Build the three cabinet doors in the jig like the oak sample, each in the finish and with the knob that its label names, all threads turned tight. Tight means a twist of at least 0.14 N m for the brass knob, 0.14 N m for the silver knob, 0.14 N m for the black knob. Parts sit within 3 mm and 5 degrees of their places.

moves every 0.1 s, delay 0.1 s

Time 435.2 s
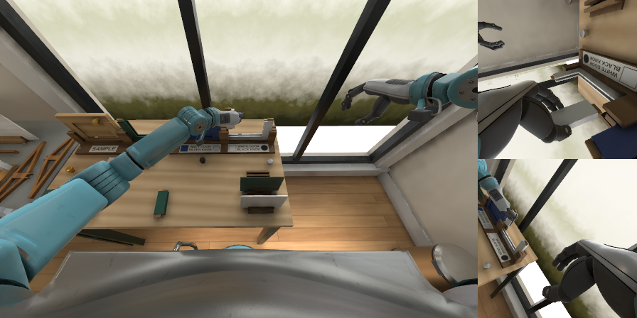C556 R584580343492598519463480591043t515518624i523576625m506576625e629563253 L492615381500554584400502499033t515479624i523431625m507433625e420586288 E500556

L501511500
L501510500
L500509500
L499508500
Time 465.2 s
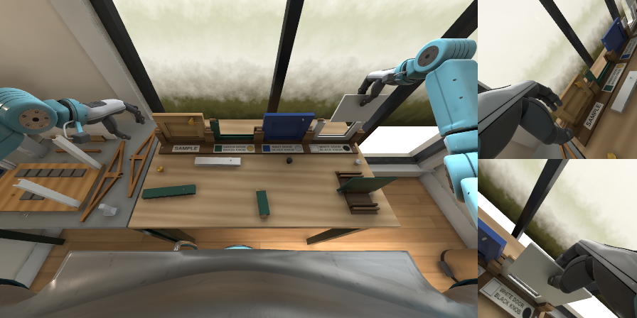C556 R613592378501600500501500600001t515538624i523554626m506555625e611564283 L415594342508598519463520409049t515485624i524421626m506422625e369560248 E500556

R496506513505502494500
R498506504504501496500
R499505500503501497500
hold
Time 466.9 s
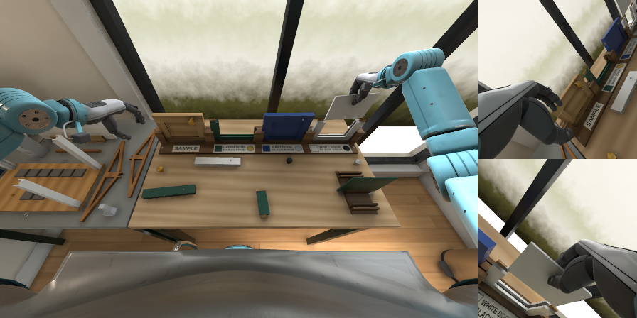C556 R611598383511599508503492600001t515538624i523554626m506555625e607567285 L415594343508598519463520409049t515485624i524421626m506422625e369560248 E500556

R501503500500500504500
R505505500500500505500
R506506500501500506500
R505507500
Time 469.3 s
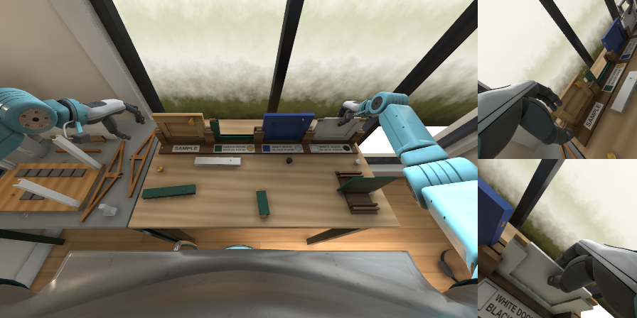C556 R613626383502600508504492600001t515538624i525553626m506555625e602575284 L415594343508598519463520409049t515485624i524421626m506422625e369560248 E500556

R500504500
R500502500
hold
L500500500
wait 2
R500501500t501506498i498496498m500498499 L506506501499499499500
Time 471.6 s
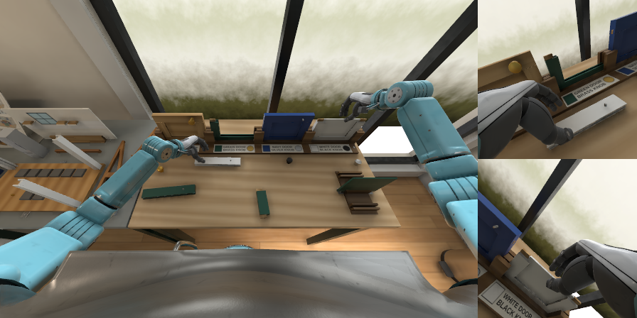C556 R607609374501599512495488599014t515532625i524562626m506561625e613575273 L462642351542591499498500400049t515485624i524421626m506422625e407599263 E500556

R466476449504484503500
R467477450504485503500
R469478454503486502500
R476484464502489501500
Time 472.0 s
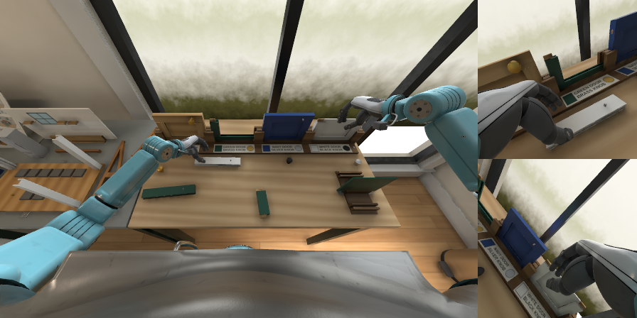C556 R593599353496598518475482595014t515532625i524562626m506561625e624572255 L463642351542591499498500400049t515485624i524421626m506422625e407599263 E500556

R484489477501492501500
R492495489
hold
R500500500500500501500
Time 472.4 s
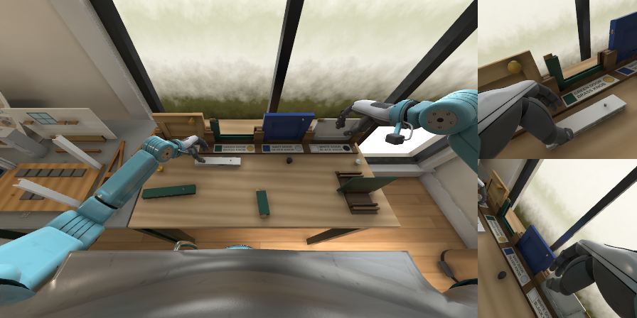C556 R585594342493598519464480591014t515532625i524562626m506561625e629567248 L463642351542591499498500400049t515485624i524421626m506422625e407599263 E500556

hold
hold
L500505500
L500510500
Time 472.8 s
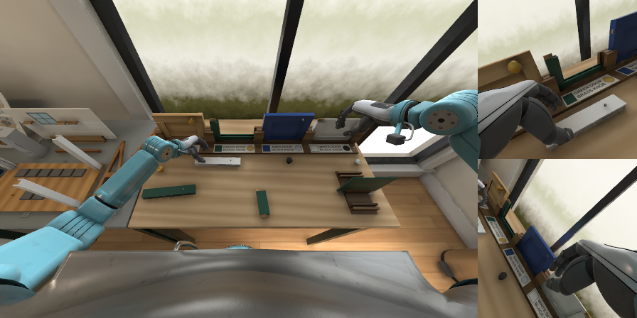C556 R585594342492598519464479591014t515532625i524562626m506561625e629567247 L462642351542591499498500400049t515485624i524421626m506422625e407599263 E500556

L500517500500500499500
L500521500
L500521500
L500518500t500497500i499504500m500503500
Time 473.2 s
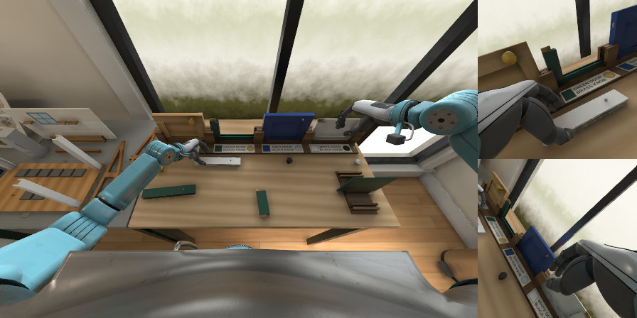C556 R585594342492598519464479591014t515532625i524562626m506561625e629567247 L463649351542591499498500400049t515485624i524421626m506422625e408600263 E500556

L500513500t500495500i499506500m500505500
L500508500
L500504500t500496500i500506500m500505500
Lt500496500i500506500m500505500
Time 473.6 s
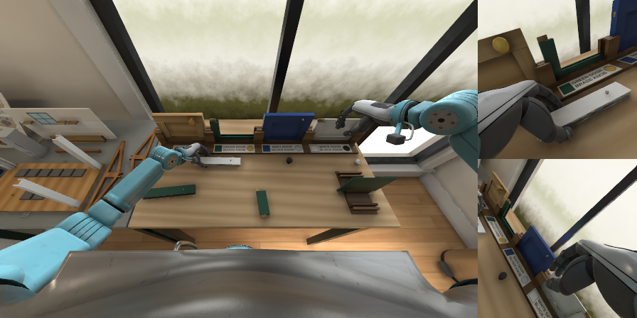C556 R585594342492598519464479591014t515532625i524562626m506561625e629567247 L463654351542591499498500400040t515481624i523426626m506426625e410601262 E500556

Lt500496500i500506500
Lt500501500i500501499m500505500
Lt500493499i500505499m500503499
Lt502476494i499513497m500509497
Lt503461486i498520494m499515493
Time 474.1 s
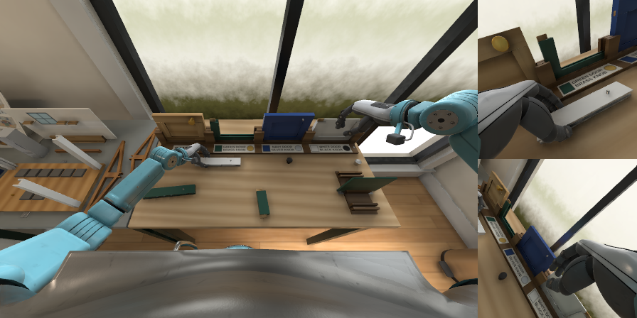C556 R585594342492598519464479591014t515532625i524562626m506561625e629567247 L463655351542591500498500400036t515481625i524430625m506430625e410601262 E500556

L499499500t504458483i497522493m499518492
L499494500t504462485m499518493
L500487500t503470490i498519494m499515495
L500478500t503472491i498518495m500514495
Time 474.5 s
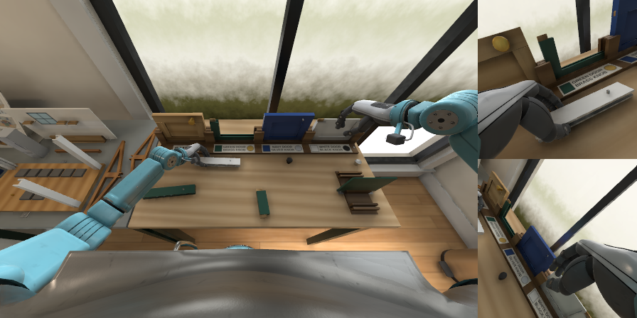C556 R585594342492598519464479591014t515532625i524562626m506561625e629567247 L462654351542591499498500400030t515476624i524431626m506431625e410601262 E500556

L500471501
L500474501t504467488i497520494m500516494
L500482500t505464486i497522493m499518493
L500491500t505460483i497524491m498519492
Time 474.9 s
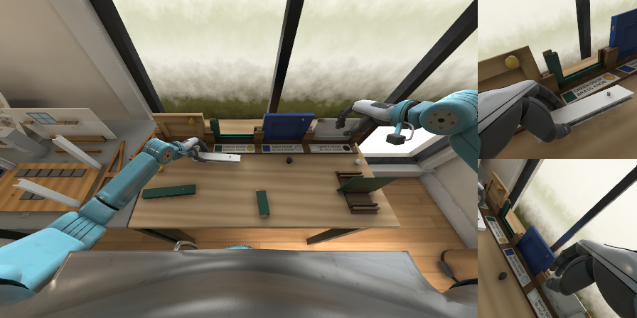C556 R585594342492598519464479591014t515532625i524562626m506561625e629567247 L462644351542591499498500400030t515476624i524431626m507431625e407599263 E500556

hold
hold
Lt506461483
hold
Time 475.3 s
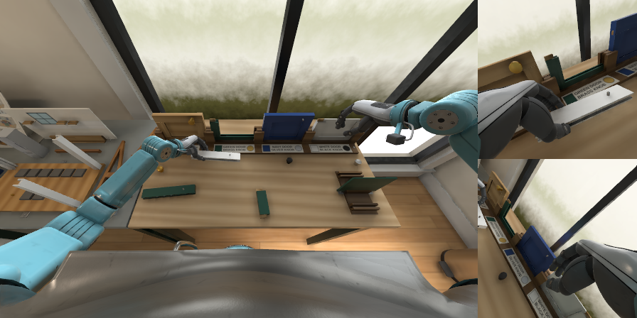C556 R585594342492598519464479591014t515532625i524562626m506561625e629567247 L462642351542591499498500400030t515476624i524431626m506431625e407599263 E500556

hold
hold
L501500500
hold
hold
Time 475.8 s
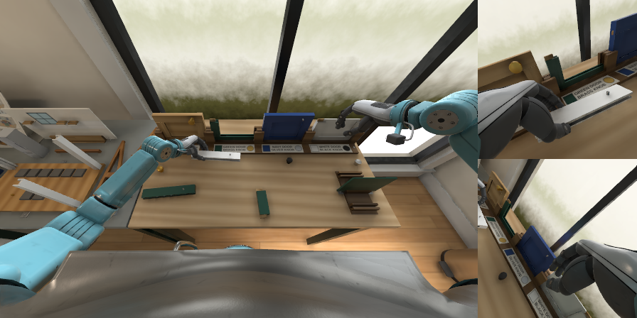C556 R585594342492598519464479591014t515532625i524562626m506561625e629567247 L462642351542591499498500400030t515476624i524431626m506431625e407599263 E500556

hold
R495501499497503503500t500495500i499505500m500505500 L506494499503504501500
R488501499493506508500t500490500i499510500m500510500 L514486498507509502500
R479501499487511514500 L524475497511517504500
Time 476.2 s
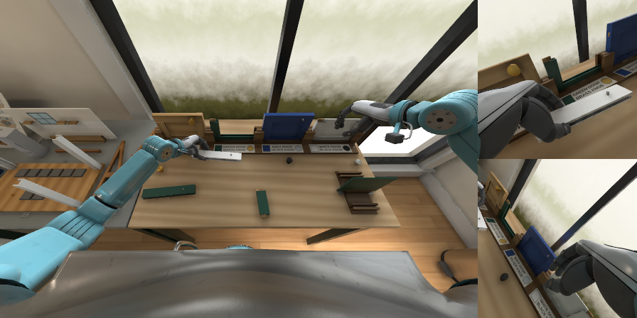C556 R584594342490598517467481592018t515531625i524564626m506563625e629567248 L464640351541591500494503400030t515476624i524431626m506431625e407599263 E500556

R472502499482516519500i500506500 L533467495515524505500
R467502498478519522500 L538461494518529506500
R464503498477520523500 L540459493519530507500
R464504497477520524500 L541458493519530507500
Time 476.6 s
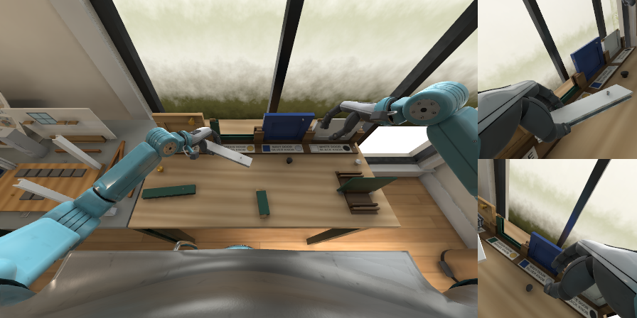C556 R571595340464593496492502600033t515523625i524571626m506571625e623573256 L478626349535593508459523412030t515476624i524431626m506432625e405596267 E500556

R464505497477520524500 L541459493519531507500
R464505496477520524500 L541459493519531507500
R464505496477521524500 L540459493519530507500
R464506495477521524500 L539460493518529506500
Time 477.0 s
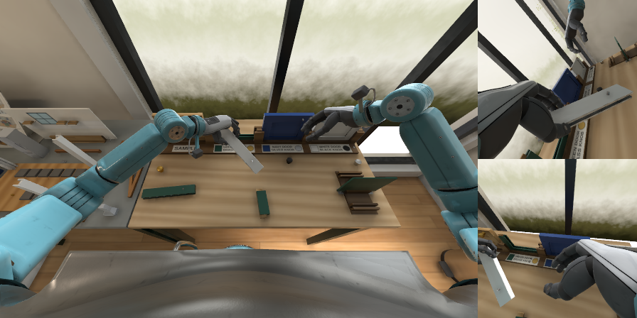C556 R554596338431571483515536592034t515523625i524571626m506571625e615581262 L495609347531593520423537447030t515476624i524431626m506432625e407588278 E500556

R464507495478519523500 L536463494516527506500
R465509496481515520500 L527472496513521505500
R466511496486509517500 L517482497509514503500
R467513498493503513500 L508491498504507501500
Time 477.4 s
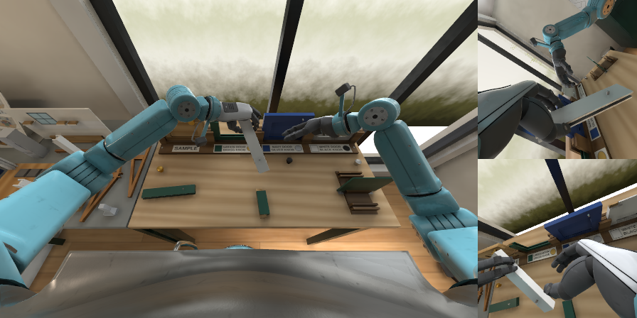C556 R538598336410540486519567572034t515523625i524571626m506571625e606590263 L508595345531590530408537485030t515476624i524431626m506432625e413579290 E500556

R471515499498498509500
R478512500500497506500
R486508500501497504500
R494504500
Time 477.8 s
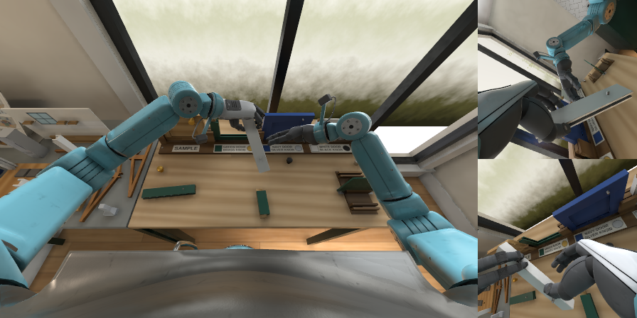C556 R527603336406528483509571570034t515523625i524571626m506571625e599596263 L510594345532590530408537489030t515476624i524431626m506432625e414578292 E500556

L500500500
hold
R500500500
hold
R497500499
R492501498499500500500
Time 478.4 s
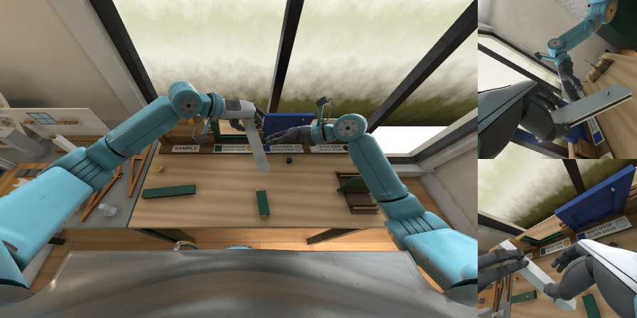C556 R526604336405527482508571570034t515523625i524571626m506571625e598596263 L510594345532590530408537489030t515476624i524431626m506432625e414578292 E500556

R487502497
R482503496499500499500
R482503496t500507500i500494500m500495500
R487503497
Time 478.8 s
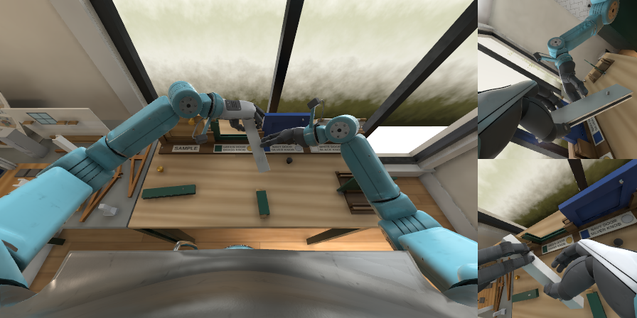C556 R520605335406528482508572569033t515523625i524571626m506571625e595598263 L510594345532590530408537489030t515476624i524431626m506432625e414578292 E500556

R493502498i500494500m500495500
Rt500505500i500494500m500495500 Lt505461484i496525491m500519492
Rt500505500i500494500m500495500
Rt500505500i500494500m500495500
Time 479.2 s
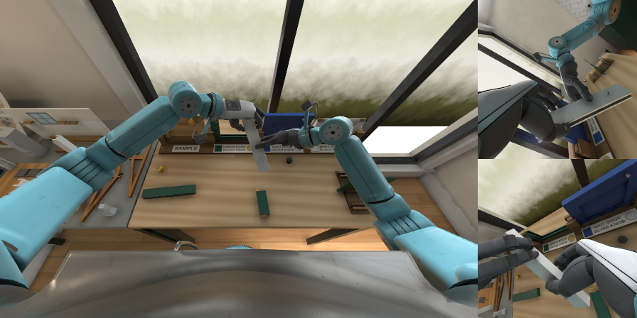C556 R517606334406528482508572569019t515530625i524564626m506565625e594599264 L510594345532590530408537489030t515476624i523431626m506432625e414578292 E500556

Rt500501499i500498499m500495500
Rt501505498i500496498m500498499
Rt501514495i499492497m500495497
Rt502523493i498489497m499493496
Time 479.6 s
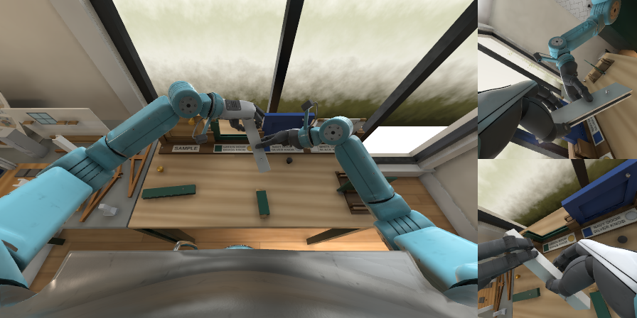C556 R517606334406528482508572569016t515531624i524562625m506562625e594599264 L510594345532590530408537489030t516476624i523431626m506432625e414578292 E500556

Rt502524492i498488496m499491496
Rt502522492 Lt503469490i498519494m499514495
Ri498487496 Lt501489498i500507499m500505499
L500499500t500501500i500499500m500499500
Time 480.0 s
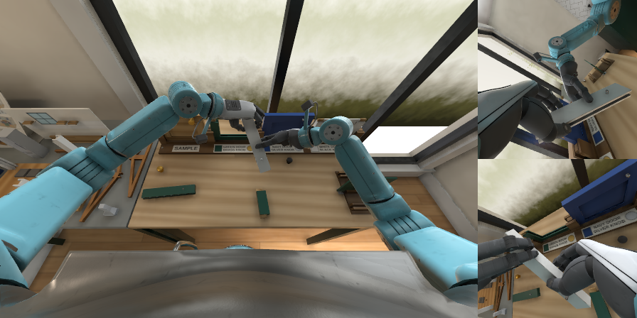C556 R517606334406528482508572569013t515533624i524562626m506562625e594599264 L510594345532590530408537489030t516476624i523431626m506432625e414578292 E500556

Lt500501500i500499500
Lt500501500i499498500m500498500
Lt500501500i500498500m500498500
L499499500t500505500i500495500m500494500
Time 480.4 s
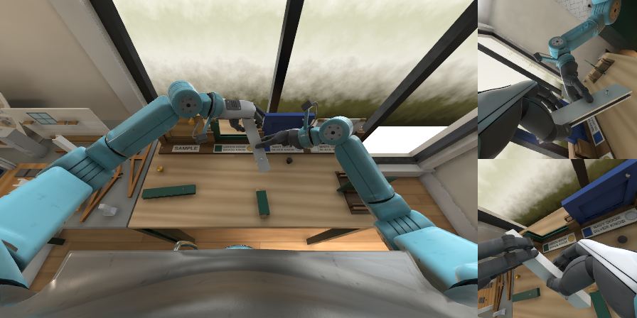C556 R517606334406528482508572569013t515533624i524562626m506562625e594599264 L510594345532590530408537489035t516479624i523429626m506429625e414578292 E500556

L498494498t499508499i501492499m500491500
L495487495t499507500i501494499m500494500
L491477492t499503500
R501499501 L487469490t500499500
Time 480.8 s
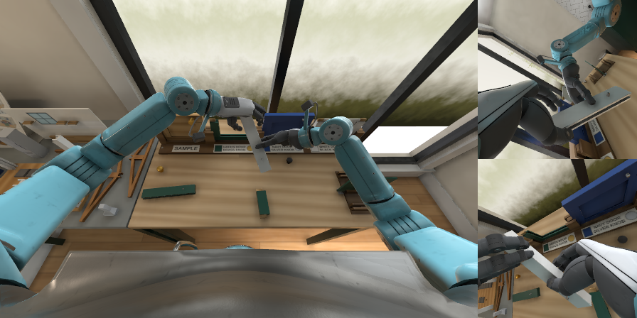C556 R517606334406528482508572569013t514533624i524562626m506562625e594599264 L508590343532590530408537489050t515486624i523422625m506422625e413577292 E500556

R508499504501499497500 L478471490499497500500t500498500
R518499509503499492500 L469479491497493500500
R531498516506497486500 L456491496496487500500
R543497521508496482500 L445503500495483500500
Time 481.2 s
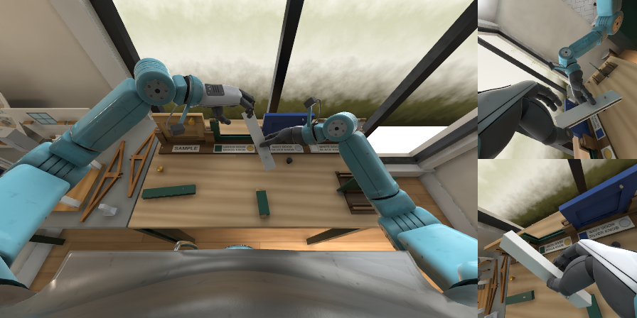C556 R523606336408536482512569571013t514533624i524562626m506562625e595597265 L497579340530590530409537482049t515485624i524421625m506422625e405573291 E500556

R550496525510495480500 L440510501494481500500
R553496527510494479500 L438511501493480500500
R555497528510492479500 L438512502493480500500
R554498528510491481500 L438512503493480500500
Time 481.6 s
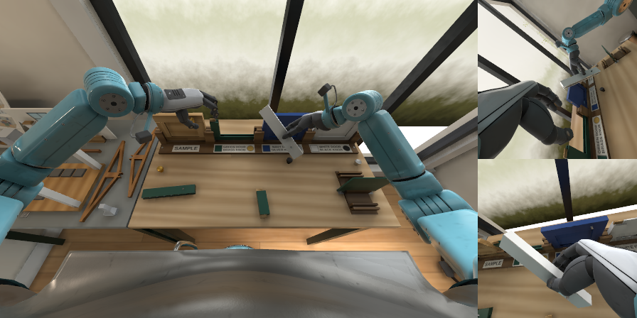C556 R544605347425563482524553581013t514533624i524562626m506562625e603587271 L472583340522593530418534454048t515485624i524421625m506422625e388571277 E500556

R553498527510490482500 L438512503493480500500e469481464
R554498527510489482500 L437512503493480500500
R554499527510489482500 L437512503494480499500
R553500527510490482500 L438512503494480499500
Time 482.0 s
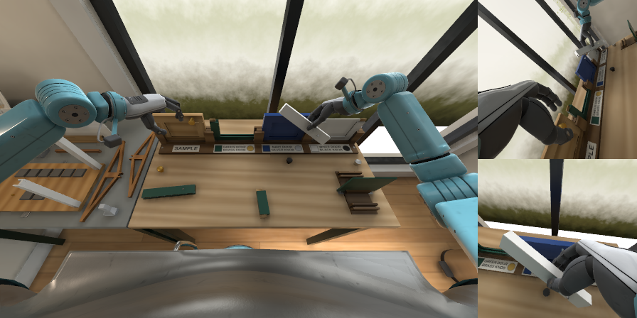C556 R568606359447583482522534591013t514533624i524561626m506562625e608578276 L445588341515596526436529429048t515485624i524421625m506422625e375564262 E500556

R553499527510490482500 L440511502494480500500
R553499527509489482500 L445510502494482500500
R553500527510489482500t504521492i497487495m500490496 L458508502495486500500
R552501527510489482500 L472505502497491500500
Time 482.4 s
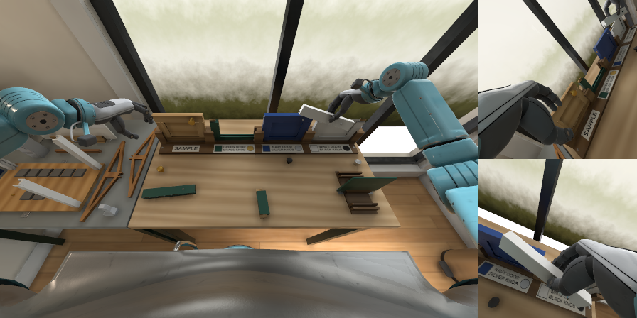C556 R592606370472595488514517598013t514533624i524561626m506562625e609571281 L420593342509597521458523412048t515485624i524421625m506422625e368554250 E500556

R550502525509490483500 L487503501499496501500
R544504522508491485500 L496501500
R531509516507494489500
R518512510505496493500 L500500500500500500500
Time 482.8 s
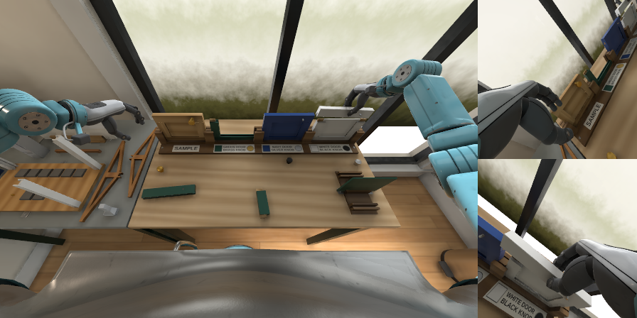C556 R613607380495600497503503600013t515533624i523561626m507562625e607565286 L415594342508598519463521410048t515485624i524421625m506422625e367552248 E500556

R508511505
R502507502
R499504501
hold
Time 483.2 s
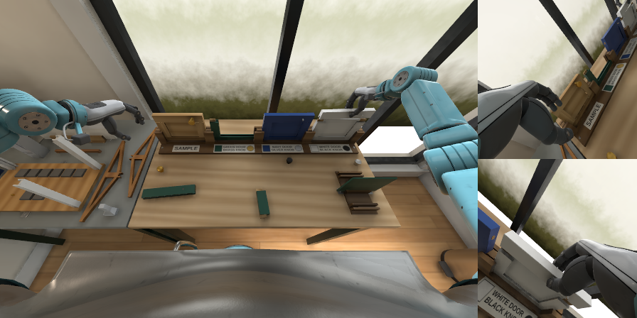C556 R616611382500600500500500600013t515533624i523561626m507562625e605565288 L415594342508598519463521410048t515485624i524421625m506422625e367552248 E500556

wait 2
R500501500
R501501500500500502500
R501502500500499503500
R501502501500499503500
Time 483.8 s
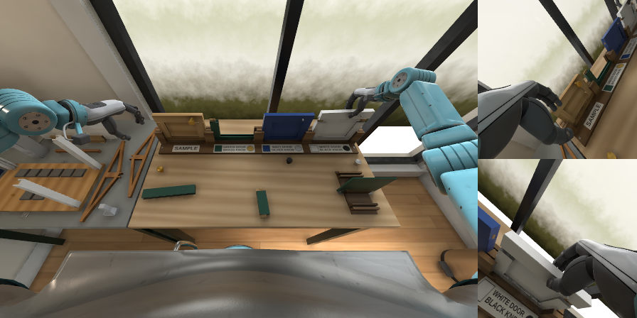C556 R616612382499600500500500600013t515533624i523561626m507562625e605565288 L415594342508598519463521410048t515485624i524421625m506422625e367552248 E500556

R500503501
R500505500500500501500
R500507500500500501500
R500508500
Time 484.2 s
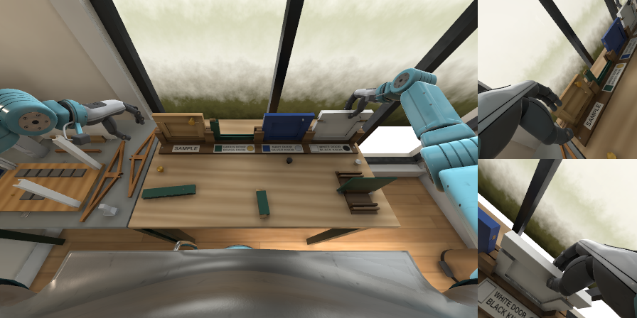C556 R616614383496600500499500600013t515533624i523561626m507562625e604564289 L415594342508598519463521410048t515485624i524421625m506422625e367552248 E500556

R500507500
R500506500
R500504500
hold
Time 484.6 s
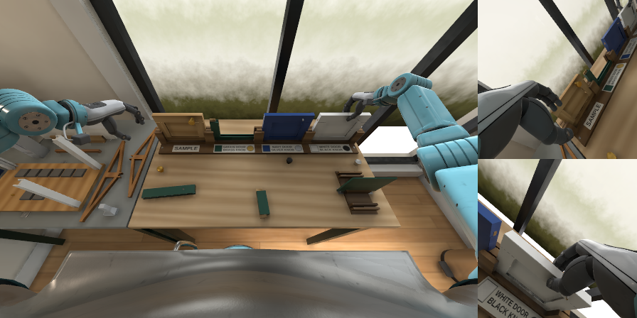C556 R616617383495600500499500600013t515533624i523561626m507562625e603565289 L415594342508598519463521410048t515485624i524421625m506422625e367552248 E500556

hold
Rt502511497i499494498m499495498
R500501500t500500501i500500501m500499500
Rt500499500i500501500m500501500
Rt500499500i500502500m500502500
Rt500499499i500502499m500503500
R500499500t500498500i500503500m500503500
